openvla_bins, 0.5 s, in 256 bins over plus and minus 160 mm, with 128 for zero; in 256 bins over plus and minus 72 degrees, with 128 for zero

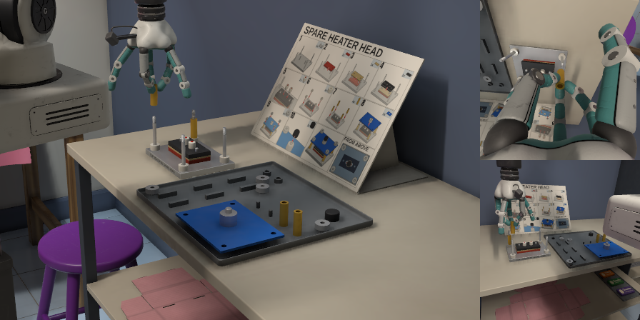R -191 -164 1773, 0 94 35, 30 -34 89, 11, tips 0 -13 146, 89 -29 145, 8 11 146, -8 11 146, -89 -29 145. Base. Camera 645, 1 -93 -36

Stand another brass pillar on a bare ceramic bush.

125 128 131 128 128 128 0 128 128 128 128 128 128 128 128 128 128 128 128 128 128 128 128 128 128
